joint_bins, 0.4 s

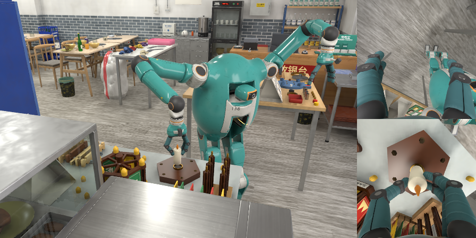R joints 57 109 -66 116 101 -66 -68, 325 -465 114, -3 2 -100, 0 100 2, 26, tips 0 -22 144, 12 21 146, -12 21 146. L joints 6 136 21 109 -43 86 -60, 340 328 370, 0 0 -100, 0 -100 0, 126, tips 0 75 145, 12 -74 147, -12 -74 147. Torso joints 474. Base. Camera 1369 -887 756, -85 35 -39, 38 93 0

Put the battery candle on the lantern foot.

127 125 127 127 125 130 130 22 128 128 128 128 128 128 128 128 128 128 128 128 128 128 128 128 255 128 128 128 128 128 128 128 128 128 128 128 128 128
